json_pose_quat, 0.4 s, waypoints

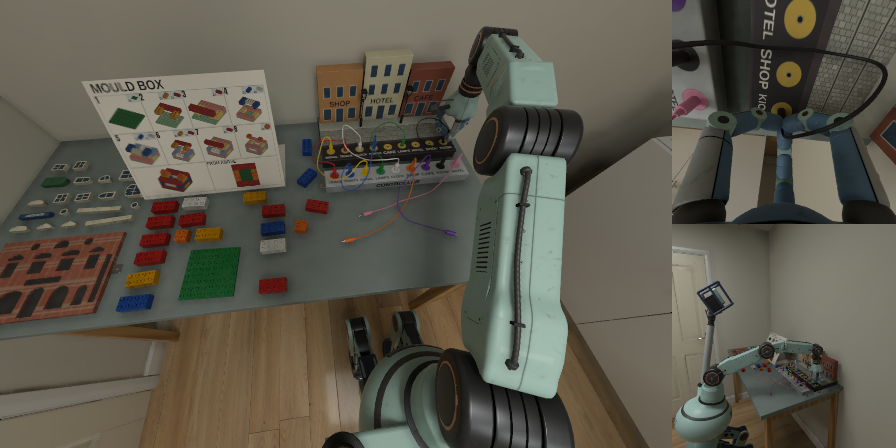R 625 -235 54, 4 -2 -100, 94 -34 4, 1, tips 0 -10 133, 6 3 133, -8 5 133. Base. Camera 51 202 552, 49 -6 -87, -12 -99 0
{"arm": {"position": [0.625, -0.235, 0.054], "rotation": [0.018, 0.818, 0.574, 0.012], "gripper": 0.001, "thumb": [0.000, -0.010, 0.133], "index": [0.006, 0.003, 0.133], "middle": [-0.008, 0.005, 0.133]}, "base": [0.000, 0.000, 0.000]}

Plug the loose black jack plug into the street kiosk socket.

{"arm": {"position": [0.626, -0.235, 0.054], "rotation": [0.018, 0.818, 0.574, 0.013], "gripper": 0.026, "thumb": [0.000, -0.023, 0.133], "index": [0.020, 0.011, 0.132], "middle": [-0.020, 0.011, 0.132]}}
